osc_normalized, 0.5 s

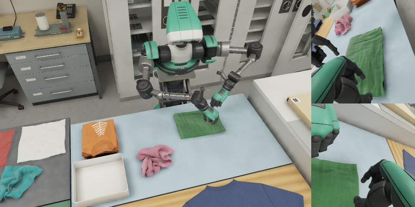R 569 78 895, -7 0 -100, 45 89 -3, 20, tips 15 22 124, 15 71 125, 7 43 74, -10 40 66, -22 39 60. L 427 163 881, -7 0 -100, -49 87 4, 20, tips 15 -23 124, 15 -71 125, 6 -43 74, -10 -40 66, -21 -39 60. Base. Camera 1510 -416 2077, -69 12 -71, 17 98 -1

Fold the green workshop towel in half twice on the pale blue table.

[0.038, 0.290, -0.079, 0.022, -0.071, 0.408, 0.59, 0.000, 0.000, 0.000, 0.000, 0.000, 0.000, 0.000, 0.000, 0.000, 0.000, 0.000, 0.000, 0.000, 0.000, 0.000, 0.036, -0.073, -0.065, -0.004, -0.074, -0.396, 0.59, 0.000, 0.000, 0.000, 0.000, 0.000, 0.000, 0.000, 0.000, 0.000, 0.000, 0.000, 0.000, 0.000, 0.000, 0.000, 0.000, 0.000, 0.000]
